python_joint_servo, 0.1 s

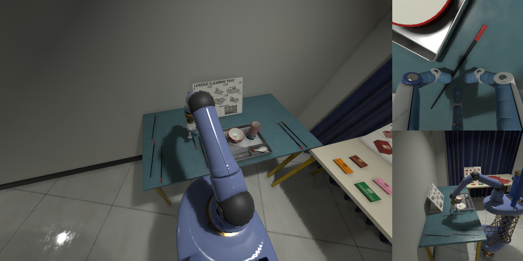R joints -7 57 -6 83 6 41 -93, 593 28 823, -1 -2 -100, -4 100 -2, 25, tips 0 -21 133, 18 10 133, -18 10 133. Torso joints 584. Base. Camera 14 134 1602, 61 -14 -78, -23 -97 0
arm.servo_j([-0.127, 0.990, -0.101, 1.457, 0.103, 0.711, -1.619])
arm.gripper.move(0.025)
arm.move_thumb(0.000, -0.021, 0.133)
arm.move_index(0.018, 0.010, 0.133)
arm.move_middle(-0.018, 0.010, 0.133)
torso.move(0.584)
base.move(0.000, 0.000, 0.000)

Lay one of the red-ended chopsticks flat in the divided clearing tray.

arm.servo_j([-0.122, 1.079, -0.094, 1.367, 0.102, 0.704, -1.612])
arm.move_thumb(0.000, -0.020, 0.133)
arm.move_middle(-0.018, 0.010, 0.132)
